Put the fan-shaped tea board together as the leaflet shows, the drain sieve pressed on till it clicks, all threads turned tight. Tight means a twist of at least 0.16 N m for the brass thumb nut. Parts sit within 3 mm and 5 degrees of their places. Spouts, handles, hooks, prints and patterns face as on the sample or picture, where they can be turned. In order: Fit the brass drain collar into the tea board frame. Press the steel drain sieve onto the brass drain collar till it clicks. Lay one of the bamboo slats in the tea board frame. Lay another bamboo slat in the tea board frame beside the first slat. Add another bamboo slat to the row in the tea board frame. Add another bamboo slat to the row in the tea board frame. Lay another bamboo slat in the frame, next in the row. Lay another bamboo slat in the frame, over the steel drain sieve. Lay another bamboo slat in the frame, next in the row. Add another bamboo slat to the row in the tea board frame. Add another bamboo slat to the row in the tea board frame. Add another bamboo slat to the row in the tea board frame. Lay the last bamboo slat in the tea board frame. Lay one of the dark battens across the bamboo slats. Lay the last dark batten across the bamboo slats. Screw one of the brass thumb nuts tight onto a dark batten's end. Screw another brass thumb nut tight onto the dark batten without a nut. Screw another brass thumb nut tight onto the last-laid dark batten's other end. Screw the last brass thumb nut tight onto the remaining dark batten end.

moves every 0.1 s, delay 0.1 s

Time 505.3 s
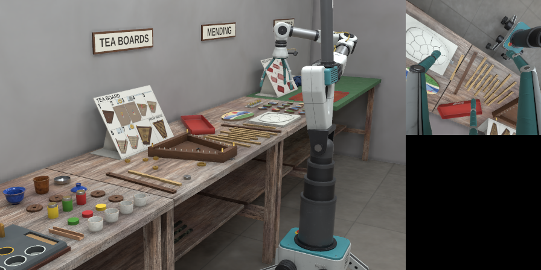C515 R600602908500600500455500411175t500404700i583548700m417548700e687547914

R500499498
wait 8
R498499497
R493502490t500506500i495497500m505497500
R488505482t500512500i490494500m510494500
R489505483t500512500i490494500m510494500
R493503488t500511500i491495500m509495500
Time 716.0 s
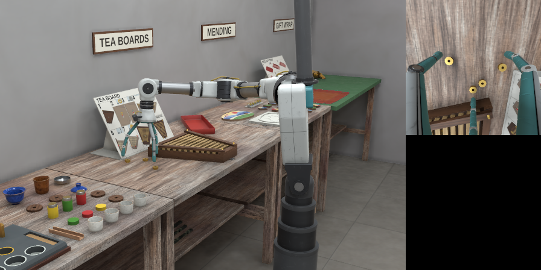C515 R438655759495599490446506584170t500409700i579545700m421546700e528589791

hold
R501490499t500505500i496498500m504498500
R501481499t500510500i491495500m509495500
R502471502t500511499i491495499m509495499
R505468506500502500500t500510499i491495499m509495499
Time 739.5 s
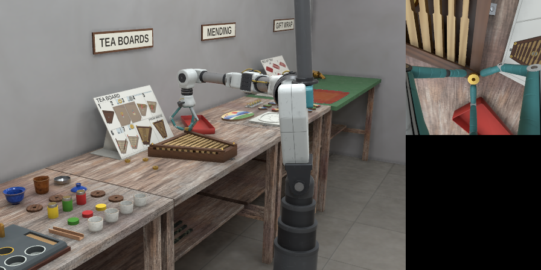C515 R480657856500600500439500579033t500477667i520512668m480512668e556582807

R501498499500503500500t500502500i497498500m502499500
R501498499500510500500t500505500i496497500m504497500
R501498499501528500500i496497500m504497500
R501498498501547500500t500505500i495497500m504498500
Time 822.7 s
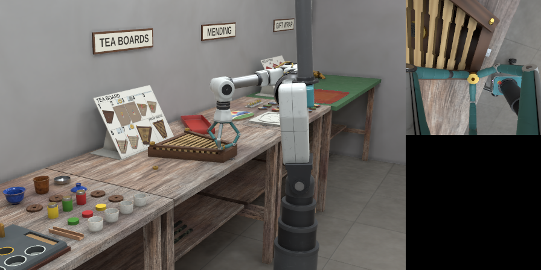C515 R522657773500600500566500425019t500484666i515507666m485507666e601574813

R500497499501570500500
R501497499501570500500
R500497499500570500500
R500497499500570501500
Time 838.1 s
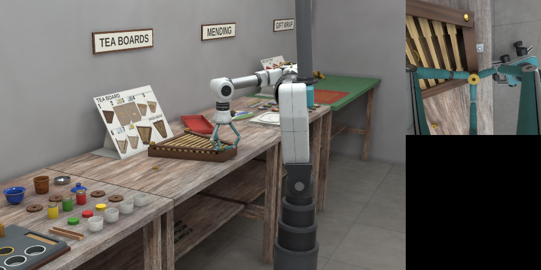C515 R522658773500600500532500405018t500485666i514508666m487507666e601574813

R501498498500571500500
R501498498500570500500
R501498498500566500500
R501497498500548500500t500507497i491493495m511496495
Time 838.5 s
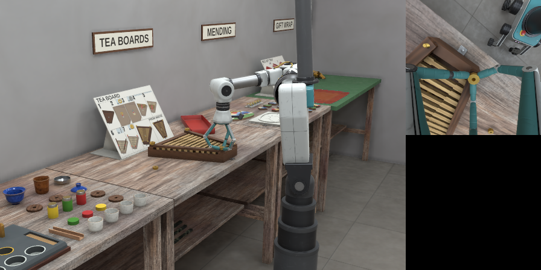C515 R522658774500600501452501412018t500485666i514508666m487507666e601574813

hold
hold
hold
Rt500507497i490495495m509496495
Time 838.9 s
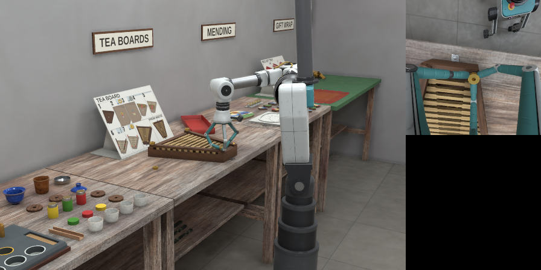C515 R522658774500600500421500439018t500485666i515508666m487508666e601574813

Rt500506497i491495495
Rt500503499i495497498m505498498
R501498498500497501500t500500499i500499500m501500500
R501498498500483501500t500499500i501500500m499500500
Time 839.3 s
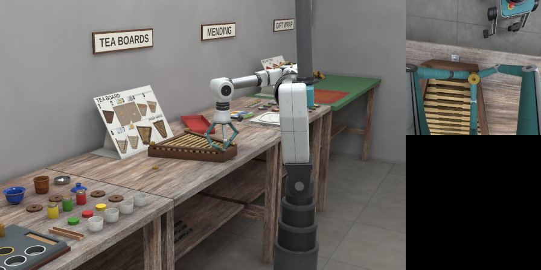C515 R522658774500600500421500439019t500484667i515508667m487508667e601574813

R501498498501462500500t500499499i501501499m499501499
R501498498501444500500t500498499i502501499m499501499
R500499498501435500500t500497500i502501500m499502500
R500499498500431500500t500495501i504502501m496503500
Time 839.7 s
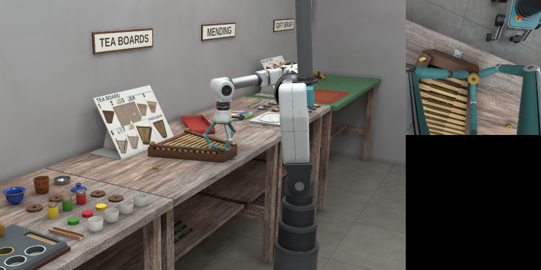C515 R522657773500600501446500416023t500482666i516509666m484509667e601574813

R500499498500430499500m496503500
R500499499500430499500m497501501
R500499499500430500500m499500500
R501498499500429500500i500501500
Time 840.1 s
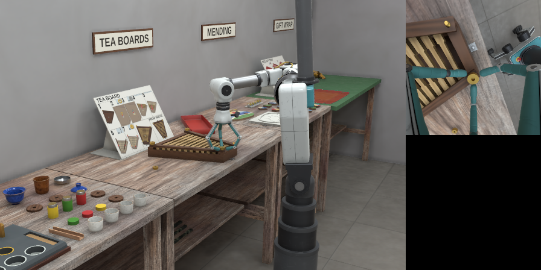C515 R522658773500600500523500403032t500478667i520511667m480512667e601574813

R501498499500429500500
R500498498500429500500
R500499499500430500500
R500499499500430500500
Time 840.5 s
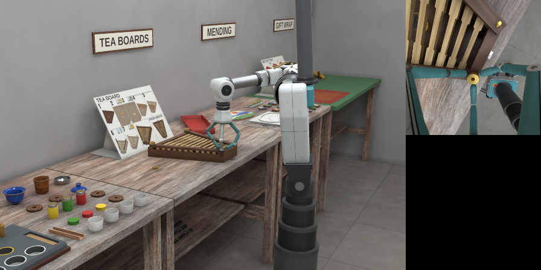C515 R522657773500600500587500450033t500477667i520512667m480512667e601574813

R501499499500430500500
R500499498500429500500
R500499498500429500500
R500499498500429500500
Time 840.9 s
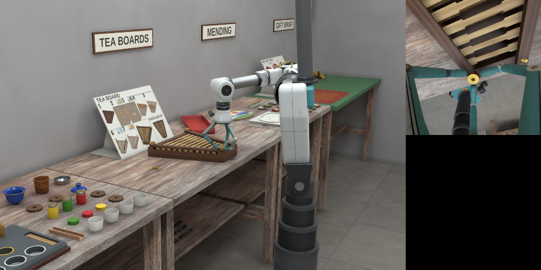C515 R522657773500600500596500528033t500477667i520512667m480512667e601574813

R501499499500430500500
R501498499500430500500
R501498499500429500500
R500498498500429500500
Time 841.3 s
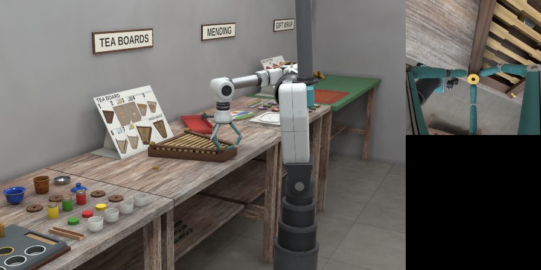C515 R522658773500600500545500589033t500477667i520512667m480512667e601574813

R500499498500429500500
R500499498500430500500
R500499499500430500500
R500499499501430500500
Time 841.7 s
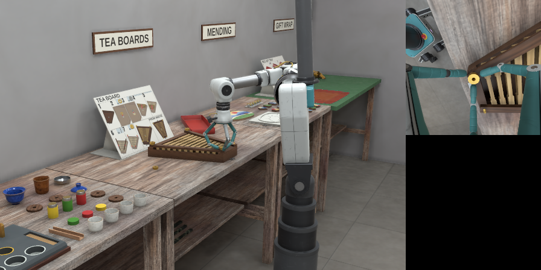C515 R522658773500600500465500594033t500477667i520512667m480512667e601573813

R500499499501429500500
R500498499500429499500
R501498498500429499500
R501499498500442499500
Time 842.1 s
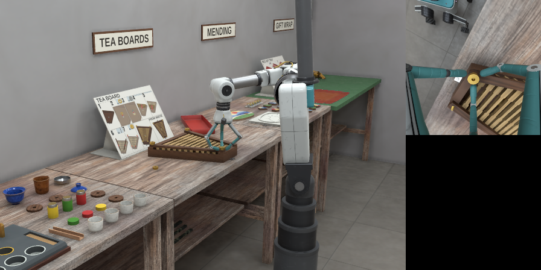C515 R522658773500600501408499539033t500477667i520512667m480512667e601574813

R501499498500463500500
hold
hold
R500499499
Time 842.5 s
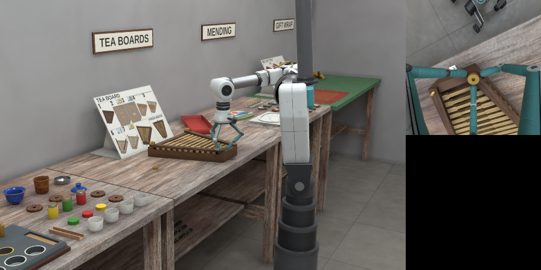C515 R522657773500600500401500488033t500477667i520512667m480512667e601574813

hold
R500499499500501500500t500502500i498498500m502499500
R500499499500504500500t500504500i496497500m504497500
R500499499500510500500t500504500
R500499498500528500500t500504500i496498500m504498500
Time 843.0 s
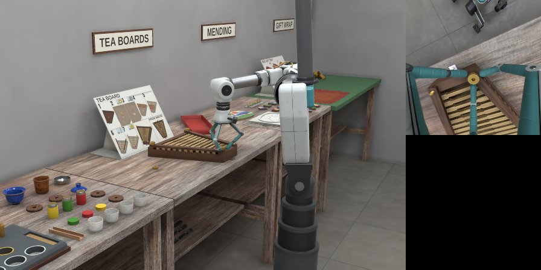C515 R522658773500600500401500488028t500480667i518510667m482511667e601574813

R500498498500548500500t500501500i499499500m501500500
R500498498501562500500t500504498i495497498m505497498
R500499499501568500500t500507496i491495495m508495495
R501499499500569501500t500510494i488494493m511493493
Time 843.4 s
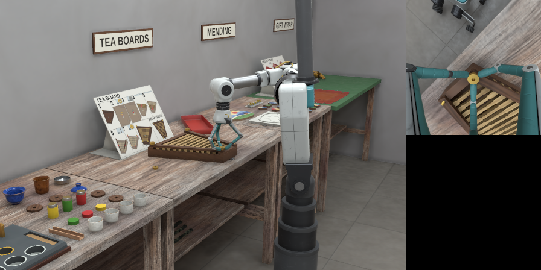C515 R522657773500600500406500533021t500482667i515508667m485509667e601574813

R501499499500570501500
R501498499500570501500m510494495
R500498499500570500500t500508496
R501498499500570500500i489496494
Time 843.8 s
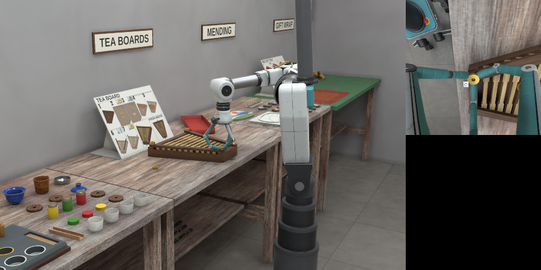C515 R522658773500600501458499591018t500484665i514507666m487508666e601574813

R501498499500571500500
R501498499500571501500
R501498499500571501500
R501498499500570501500
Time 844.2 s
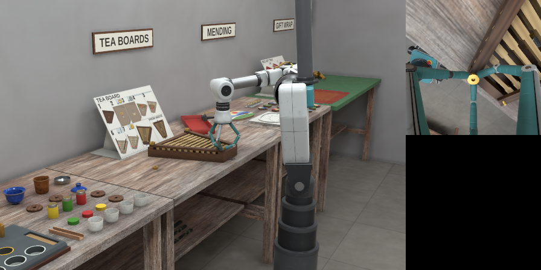C515 R522658773500600500537500593018t500484665i514507666m487508666e601574813

R501498498500570500500
R501498498500570500500
R501498498500571500500
R501498498501571501500
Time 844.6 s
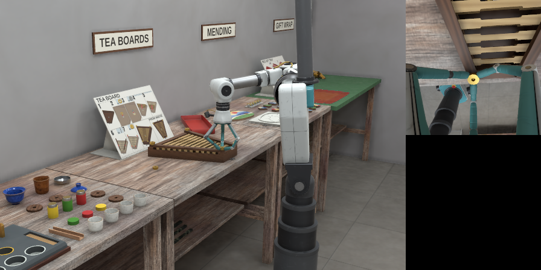C515 R522658773500600500593500537018t500484666i514507666m487508666e601574813

R501498498501570501500
R501498498501570501500
R500498498500570501500
R500498498500570501500
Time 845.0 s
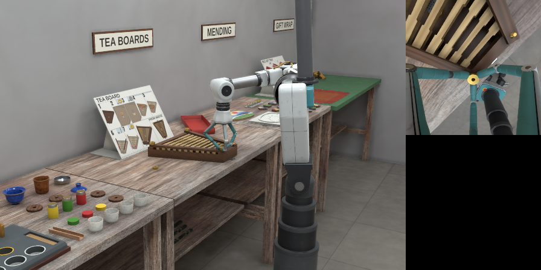C515 R522658773500600501590500457018t500484666i514507666m487508666e601574813

R500498498500571500500
R500498498500571500500
R500498498500571500500
R500498498500570501500
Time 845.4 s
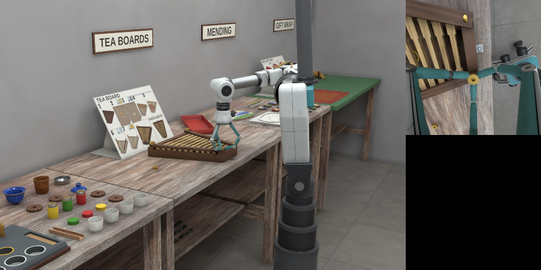C515 R522658773500600500521500402018t500484665i514507666m487508666e601574813

R500498499500570501500
R500498499500570500500i488497494m509493494
R500498499500567500500
R500498498500548500500
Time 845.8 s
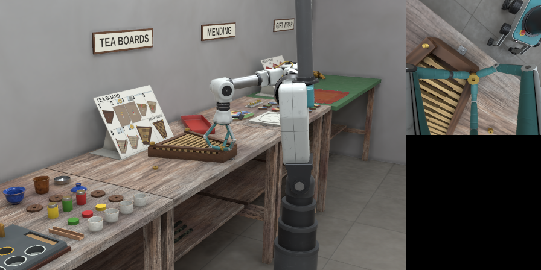C515 R522658773500600500452500412018t500485665i515506666m488509666e601573813

R500498498501526500500
Rt500507497i487500494m508491495
R500498499500503500500
R500499499500499500500i486501494m507490495
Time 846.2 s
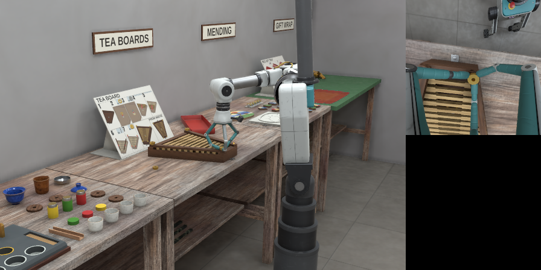C515 R522658773500600501421500439018t500485665i515505666m488510666e601574813

hold
hold
hold
hold
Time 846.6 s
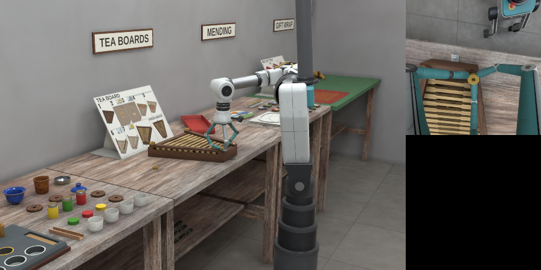C515 R522658773500600501422500438018t500485666i515506666m488509666e601574813

R500498498500499500500t500504498i491499497m505493497
R501498498500493500500t500501499i497500499m501498499
R501498498500476500500t500499500i500501500m499500500
R501499498500457500500t500499500i501501500m499501500
R501499498500443499500t500498500i502501500m499501500
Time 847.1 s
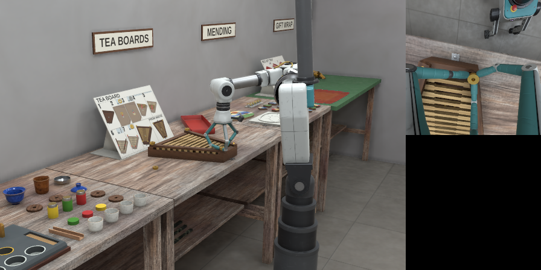C515 R522658773500600501428500431020t500483666i515506667m486510666e601573813

R500499498501437499500t500498500i502501500m499501500
R500499498501435500500t500495500i504503500m496503500
R500498499500435500500t500496501i503503500m496502500
R501498499500435500500i502503501m496501501
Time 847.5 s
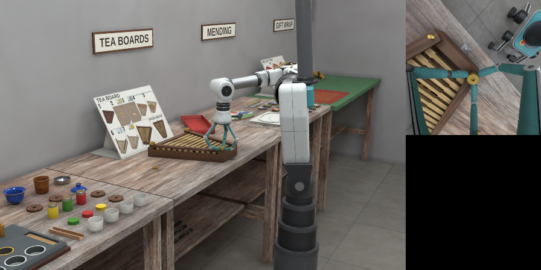C515 R522658773500600501488501401027t500480666i518508667m484511667e601574813

R500498499500434499500t500499501
R500498499501434500500
R500498498500434500500i500501500m500499500
R501498498500435500500
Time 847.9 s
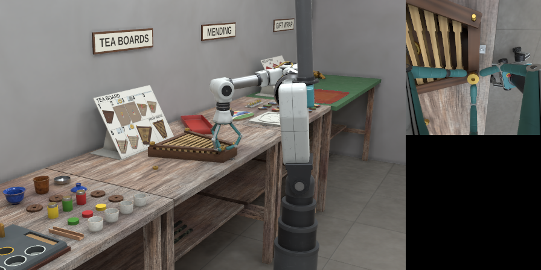C515 R522658773500600501567501426033t500477667i520511668m480512668e601573813

R501499498500435500500
R500499499501434500500
R500499499501438500500
R500498498500455500500
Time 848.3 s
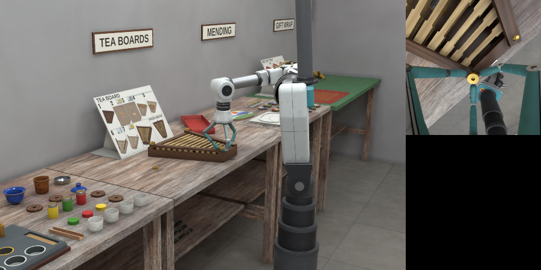C515 R522658773500600501599501483033t500477667i520511668m480511668e601573813

hold
R500499499500491500500
R500499499
hold
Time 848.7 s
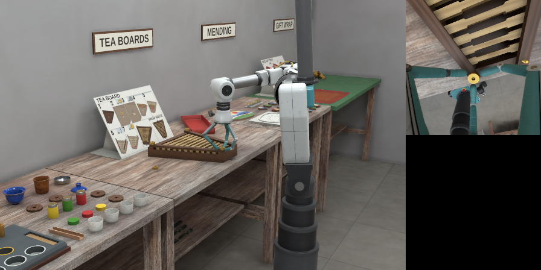C515 R522658773499600500598500522033t500477667i520511668m480511668e601573813

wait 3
R500499498
hold
hold
R500499498500501500500t500505500i496497500m504498500
R500499498500502500500
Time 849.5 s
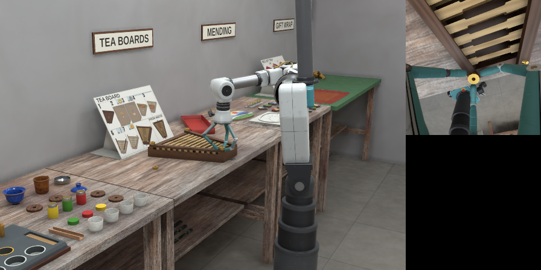C515 R522658773499600501598500522033t500477667i520511668m480511668e601573813

R500499498500504500500t500505500i496498500m504498500
R500499499500505500500t500504500i496498500m504498500
R500499499500511500500t500503498i496498498m504498498
R501499498500517500500t500506496i492495495m507496496
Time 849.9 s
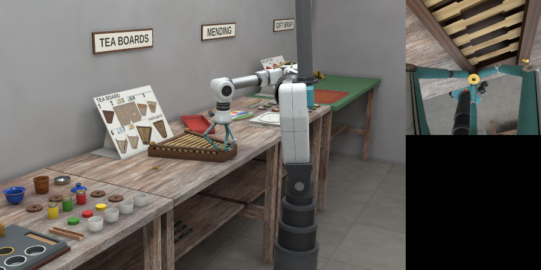C515 R522658773500600500598500518021t500483668i515509668m485509668e601574813

R501499498500522500500t500508494i489494493m509494494
R501498498500523500500
R502498497500524500500
R502498497500524500500t500508496i487497494m508493495
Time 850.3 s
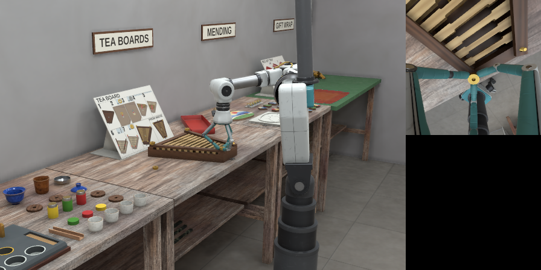C515 R522658773500600500600500493018t500485666i516506666m488509666e601574813

R502498497501524500500t500509495i485497493m509492494
R502498497501524500500t500511494i482498492m510490493
R502498496500524500500m509490493
R502498496500524501500i482500492
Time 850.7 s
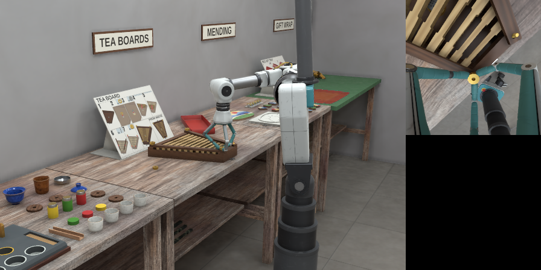C515 R522658773500600501593500463018t500485665i516503666m489509666e601574813

R502498496500520501500t500510495m507489494
R502498496500514500500
R502498496500510500500i482502493
R501498496500509500500
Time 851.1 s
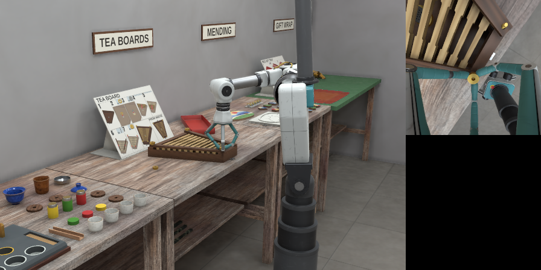C515 R522658773500600500585500447017t500484666i515506666m490509665e601574813

R501498497501509500500m505489495
R501498497500509500500t500510495i485498493m504489495
R501498497500509500500
R501498497500509500500m503489495
